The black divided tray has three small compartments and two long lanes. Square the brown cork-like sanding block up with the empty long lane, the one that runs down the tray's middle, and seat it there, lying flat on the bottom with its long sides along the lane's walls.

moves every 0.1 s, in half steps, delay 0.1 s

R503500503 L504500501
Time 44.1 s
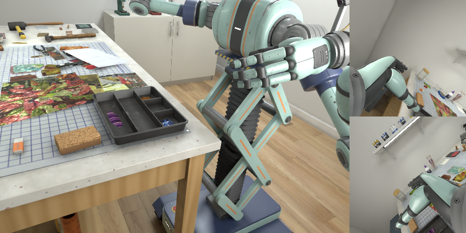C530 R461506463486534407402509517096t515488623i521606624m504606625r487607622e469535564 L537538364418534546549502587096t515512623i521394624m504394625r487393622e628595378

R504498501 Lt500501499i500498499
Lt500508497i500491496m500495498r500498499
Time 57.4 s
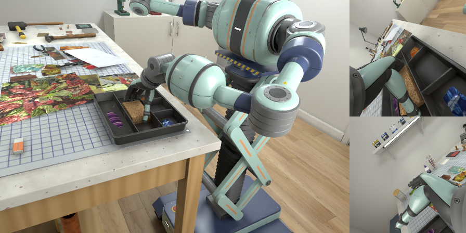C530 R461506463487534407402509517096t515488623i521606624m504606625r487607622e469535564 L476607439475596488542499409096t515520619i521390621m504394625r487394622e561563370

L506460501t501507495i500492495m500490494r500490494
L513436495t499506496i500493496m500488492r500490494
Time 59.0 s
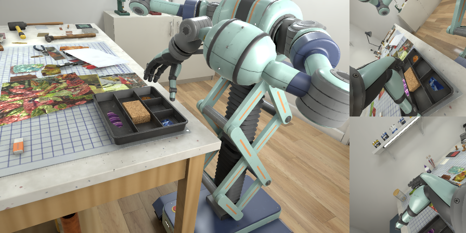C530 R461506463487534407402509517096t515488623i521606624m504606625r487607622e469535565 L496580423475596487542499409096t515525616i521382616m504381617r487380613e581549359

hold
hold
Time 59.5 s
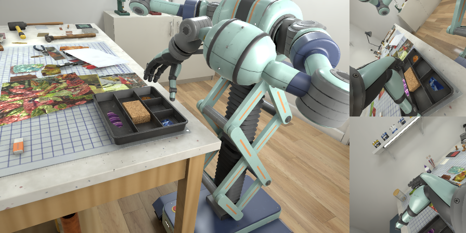C530 R461506463487534407402509517096t515488623i521606624m504606625r487607622e469535565 L495580423475596487542499409096t515525616i521382616m504381617r487380613e581549359

done
